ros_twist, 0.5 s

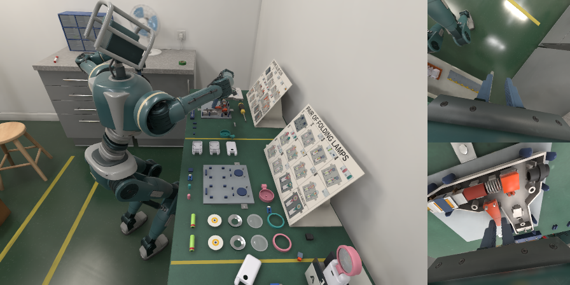R 545 -55 37, -24 24 -94, -73 -68 1, 13. L 330 409 122, 0 0 -100, 43 90 0, 27. Base. Camera -365 -892 695, 59 53 -61, 69 -72 4

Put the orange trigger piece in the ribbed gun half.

right_twist: {linear: {x: -0.002, y: 0.000, z: -0.001}, angular: {x: 0.00, y: -0.01, z: 0.00}}
right_gripper: {position: 0.028}
left_twist: {linear: {x: 0.000, y: 0.000, z: 0.000}, angular: {x: 0.00, y: 0.00, z: 0.00}}
left_gripper: {position: 0.027}
cmd_vel: {linear: {x: 0.000, y: 0.000}, angular: {z: 0.000}}
